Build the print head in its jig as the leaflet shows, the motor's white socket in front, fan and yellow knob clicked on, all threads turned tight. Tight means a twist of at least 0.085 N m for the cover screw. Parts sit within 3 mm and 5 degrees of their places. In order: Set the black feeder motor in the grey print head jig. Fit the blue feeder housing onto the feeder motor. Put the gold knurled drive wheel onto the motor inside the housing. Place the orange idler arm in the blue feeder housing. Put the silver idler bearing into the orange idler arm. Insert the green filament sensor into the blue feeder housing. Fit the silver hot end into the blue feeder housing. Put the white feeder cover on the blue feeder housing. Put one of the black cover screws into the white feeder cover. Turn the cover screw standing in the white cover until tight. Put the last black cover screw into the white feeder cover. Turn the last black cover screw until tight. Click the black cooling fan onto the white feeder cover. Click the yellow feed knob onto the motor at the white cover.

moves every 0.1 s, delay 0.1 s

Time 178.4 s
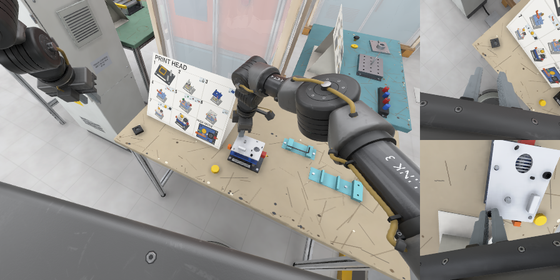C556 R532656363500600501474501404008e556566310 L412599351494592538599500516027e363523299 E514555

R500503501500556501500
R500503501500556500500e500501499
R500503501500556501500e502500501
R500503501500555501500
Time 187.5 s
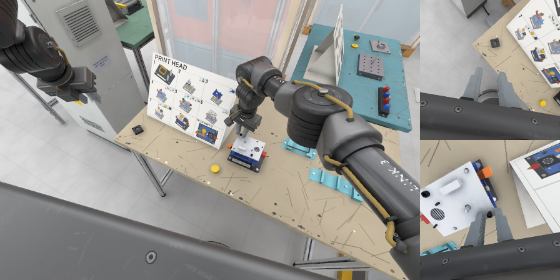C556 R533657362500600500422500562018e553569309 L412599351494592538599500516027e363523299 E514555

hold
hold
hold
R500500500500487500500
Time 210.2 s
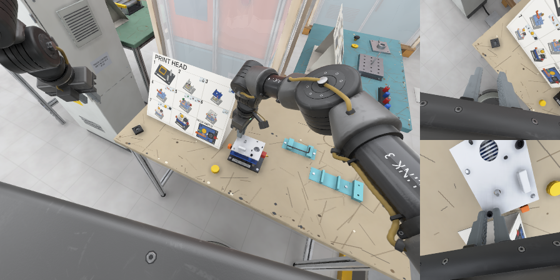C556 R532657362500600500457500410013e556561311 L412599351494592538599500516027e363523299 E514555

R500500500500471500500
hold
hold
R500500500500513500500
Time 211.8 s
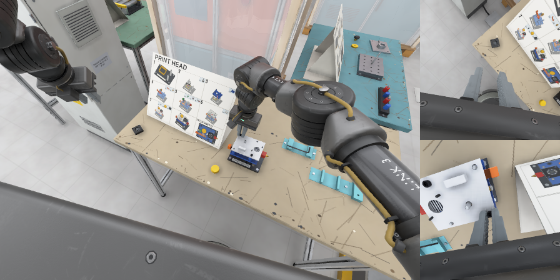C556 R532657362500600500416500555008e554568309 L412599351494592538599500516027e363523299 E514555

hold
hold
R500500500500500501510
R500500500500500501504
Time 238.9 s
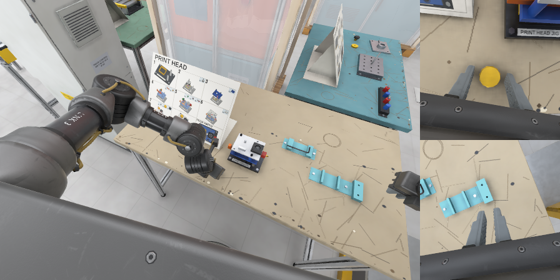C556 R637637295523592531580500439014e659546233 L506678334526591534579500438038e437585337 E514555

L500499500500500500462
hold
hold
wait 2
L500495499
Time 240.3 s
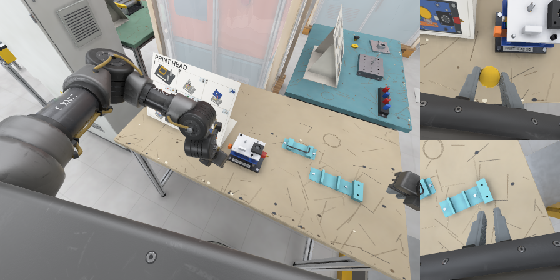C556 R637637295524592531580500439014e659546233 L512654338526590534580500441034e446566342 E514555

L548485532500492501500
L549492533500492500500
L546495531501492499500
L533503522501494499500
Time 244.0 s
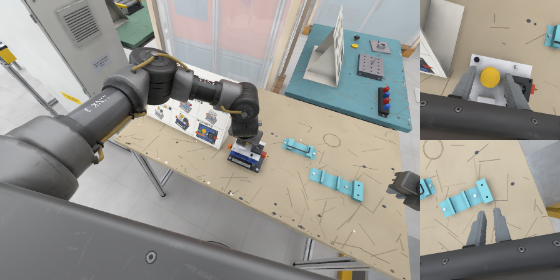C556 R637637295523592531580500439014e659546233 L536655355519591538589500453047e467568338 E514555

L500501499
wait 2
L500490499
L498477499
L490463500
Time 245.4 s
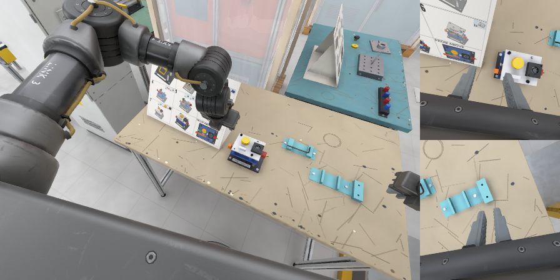C556 R637637295523592531580500439014e659546233 L511629354520590538588500453047e441545343 E514555

hold
hold
hold
hold
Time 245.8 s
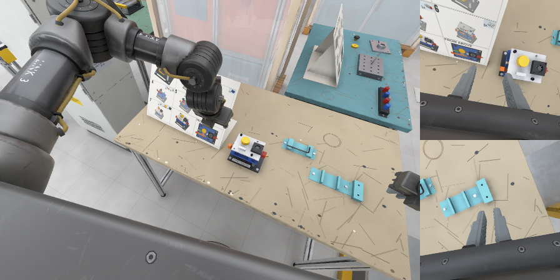C556 R637637295523592531580500439014e659546233 L508628354519591538588500453047e440544343 E514555

hold
hold
hold
hold
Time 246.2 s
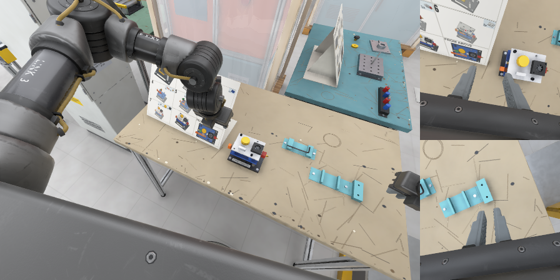C556 R637637295523592531580500439014e659546233 L508628354519591538588500453047e440544343 E514555

hold
hold
hold
hold
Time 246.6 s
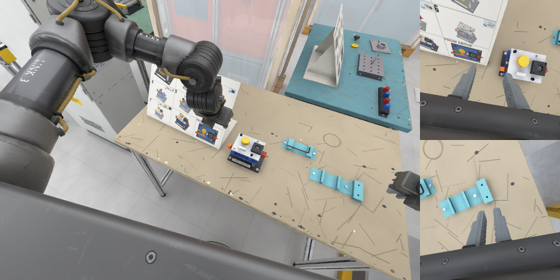C556 R637637295523592531580500439014e659546233 L508628354519591538588500453047e440544343 E514555

done
